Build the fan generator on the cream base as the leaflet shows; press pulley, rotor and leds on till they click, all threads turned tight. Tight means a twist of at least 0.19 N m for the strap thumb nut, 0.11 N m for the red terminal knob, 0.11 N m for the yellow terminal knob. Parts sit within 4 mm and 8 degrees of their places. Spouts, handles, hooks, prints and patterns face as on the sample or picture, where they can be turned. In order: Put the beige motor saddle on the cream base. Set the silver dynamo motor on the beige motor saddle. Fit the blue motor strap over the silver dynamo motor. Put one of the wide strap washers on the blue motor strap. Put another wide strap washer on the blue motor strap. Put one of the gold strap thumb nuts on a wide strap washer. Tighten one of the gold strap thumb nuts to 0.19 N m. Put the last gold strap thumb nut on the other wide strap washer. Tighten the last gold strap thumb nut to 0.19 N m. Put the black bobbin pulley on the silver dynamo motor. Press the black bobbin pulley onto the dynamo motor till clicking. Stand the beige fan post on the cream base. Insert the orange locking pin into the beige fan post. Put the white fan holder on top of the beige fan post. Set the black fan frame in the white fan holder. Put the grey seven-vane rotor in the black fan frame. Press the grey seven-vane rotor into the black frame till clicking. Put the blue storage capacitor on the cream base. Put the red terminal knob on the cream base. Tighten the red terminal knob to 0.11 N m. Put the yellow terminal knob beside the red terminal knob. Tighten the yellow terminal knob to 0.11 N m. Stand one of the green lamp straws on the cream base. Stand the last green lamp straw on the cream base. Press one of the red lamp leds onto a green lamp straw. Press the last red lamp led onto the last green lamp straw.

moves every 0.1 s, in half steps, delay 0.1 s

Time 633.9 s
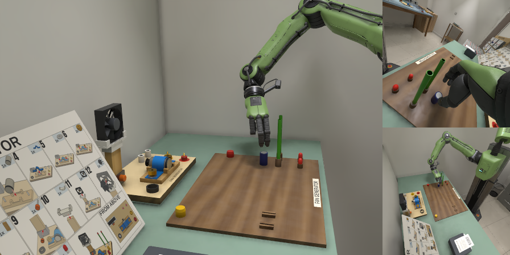C515 R551586508508599490485491401042t515518625i524576626m506575626r490540566e598490543

R502502500
R502504500
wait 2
R500500500
hold
R500502500
R500512500502500502500
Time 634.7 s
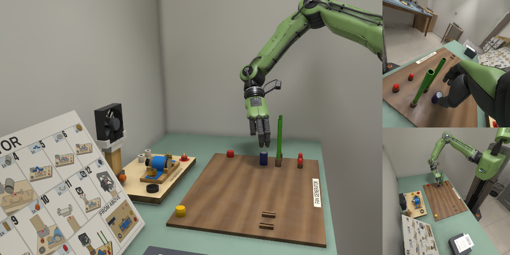C515 R551587509508599490485492401042t515518625i524576626m506575626r490540566e598490543

R502524498505500505500
R502532498507502505500
R500534498509504507500
R500530498509502507500
R502526498507502505500
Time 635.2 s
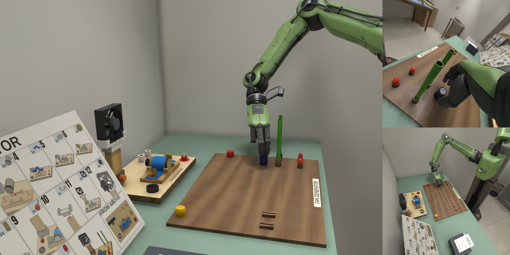C515 R552595509502600497484498401042t515518625i524576626m506575626r490540566e597492543

R502520498505502505500
R500516498506502503500
hold
hold
R500500498
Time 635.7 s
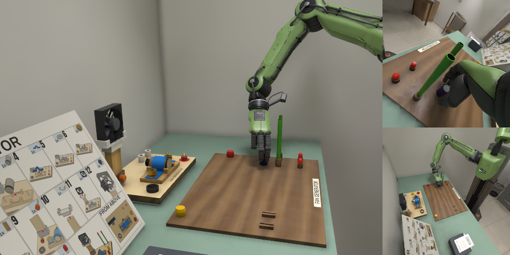C515 R552597508501600500483500401042t515518625i524576626m506575626r490540566e596493542

Rt500506500i499494500m500494500
hold
Ri500494500m500494500
Rt500505500i500494500m500494500
Rt499505500i500494500m500494500
Rt499505500i500494500m500494500
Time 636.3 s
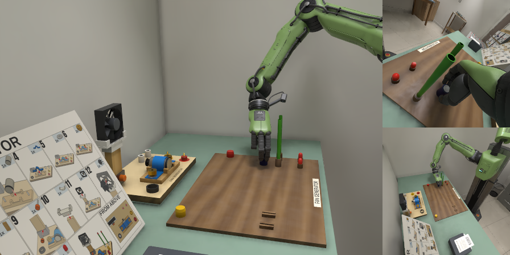C515 R552598508501600500483500401026t515526625i524567626m506567626r490540566e596493542

Rt500505500i500494500m500494500
R500500500t500501500i500494500m500494500
Rt501506498i500497499m500497498
Rt502518494i499493497m499493496r500500498
Rt503529489i498490495m499490494r500500497
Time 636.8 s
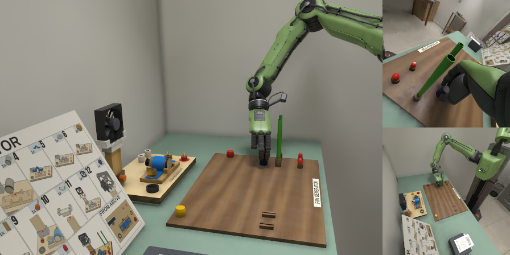C515 R552597508501600500483500401019t515528625i524562626m507562626r490540566e596493542

Rt503529489i498487495m499488494
Ri497486495m500487494r500500497
Ri497485495r500500497
hold
Rr500500497
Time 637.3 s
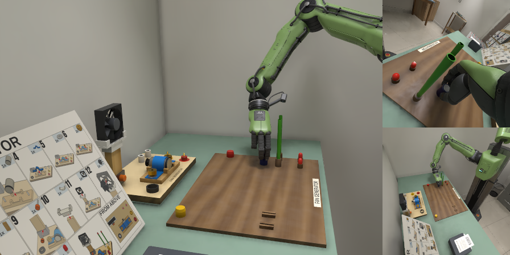C515 R552598508501600500483500401017t515530624i524562625m507562625r490540561e596493542

hold
R500496500500494500500r500501497
R500490500500484500500
R496480501500476500500
R492468503498472500500r500501499
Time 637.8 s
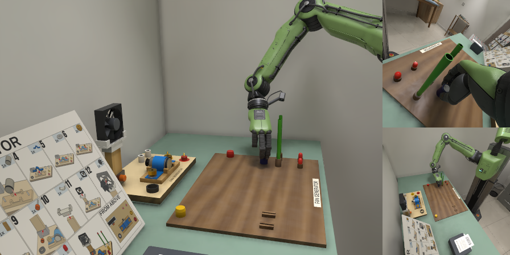C515 R551596509501600500493500400017t515530624i524562625m507562625r490541557e594492541

R487456506496478497500
R482450512496488497500
R484458512496496497500t502527489r500501499
hold
hold
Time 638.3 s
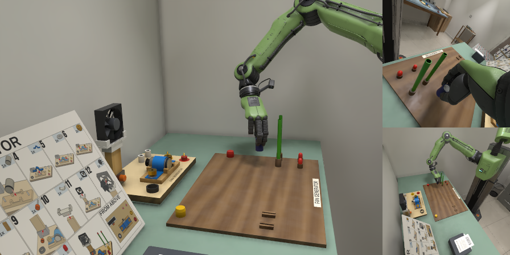C515 R548586511502600497503497400016t515531624i524562625m507562625r490543556e593488538

R500500500
hold
B500500503
B500500511
B500500524
B500500537
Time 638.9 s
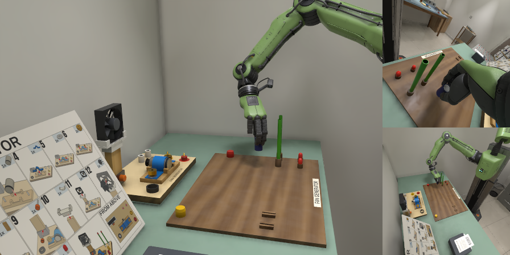C515 R546586508503600497506497400016t515531624i524562625m507562625r490543556e590488536

R499500496 B500500549
B500500559
B500500567
B500500574
B500500578
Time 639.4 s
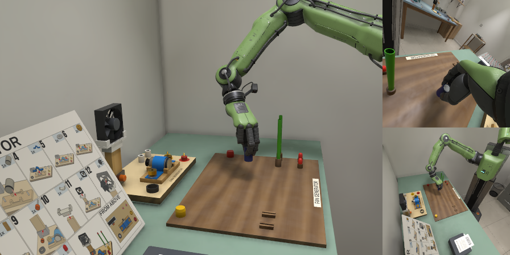C515 R532586477503600498530497405016t515531624i524562625m507562625r490543556e570488518

B500500582
R500498498500498500500 B500500581
B500500580
B500500576
B500500570
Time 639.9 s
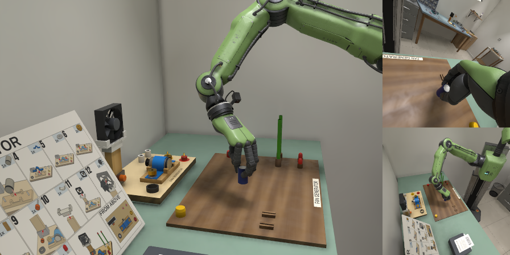C515 R526586442503600499554497416016t515531624i524562625m507562625r490543556e550488488

B500500561
B500500551
B500500540
R500500502 B500500528
R500500502500502500500 B500500515
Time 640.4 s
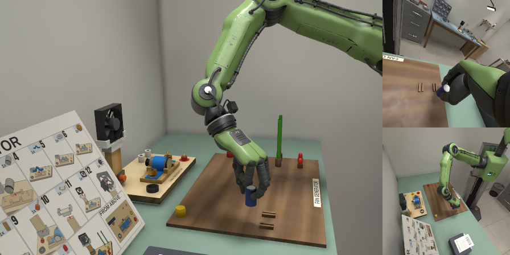C515 R527586418504600500568498427016t515531624i524562625m507562625r490543556e543488468

R500502502
hold
hold
R500498500
hold
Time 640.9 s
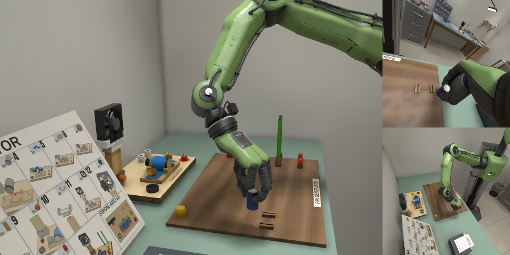C515 R527586418504600500568497427016t515531624i524562625m507562625r490543556e543488467

hold
hold
R500494500
R500482500e500482500
R500468500e500470500
R502464500t502526490e500464500
